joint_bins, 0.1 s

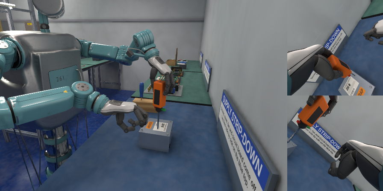R joints 62 54 -73 119 6 -60 76, 563 -205 198, 50 4 -86, 86 7 50, 9, tips 17 30 106, 18 64 108, 6 43 74. L joints 85 3 -61 67 49 -82 35, 600 -31 287, -1 0 -100, -93 36 1, 35, tips 14 -20 124, 20 -69 125, 3 -70 125. Torso joints 374. Base. Camera 713 -690 500, -25 91 -33, 96 27 2

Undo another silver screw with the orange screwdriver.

128 128 128 128 128 128 128 24 128 128 128 128 128 128 128 128 128 127 127 128 124 128 131 126 53 128 128 128 128 128 128 128 128 128 128 128 128 128
